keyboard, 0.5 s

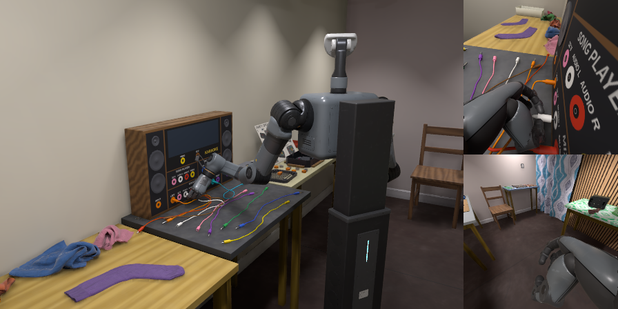R 644 495 1986, -11 84 53, 99 13 0, 10, tips 18 27 108, 26 65 109, 6 44 75, -13 40 67. L -219 661 1757, -53 78 35, 17 -30 94, 0, tips 13 -34 108, 25 -55 110, 6 -45 64, -14 -43 57. Base. Camera 702, 0 25 97, 100 1 0

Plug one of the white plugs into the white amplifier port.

R> x1 L> a8 w8 i1 q3 j1 thumb 0 -3 -3 index 0 3 -3
